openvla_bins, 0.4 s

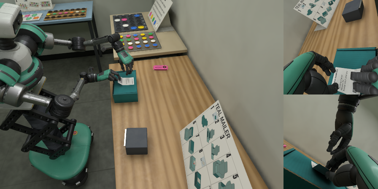R -156 -102 1254, 80 40 44, 60 -59 -54, 0, tips 15 43 124, 24 54 125, 6 54 124, -10 42 56, -22 42 51. L -104 -150 1224, 2 71 71, -69 -50 52, 24, tips 15 -27 124, 24 -66 126, 6 -66 125, -10 -40 66, -22 -39 60. Base. Camera 1706, -3 -71 -70

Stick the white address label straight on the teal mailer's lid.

128 128 128 128 128 128 0 127 128 127 128 128 128 128 128 129 128 129 127 128 128 128 133 162 157 129 128 130 64 128 128 128 128 128 128 128 128 128 128 128 128 128 128 128 128 128 128
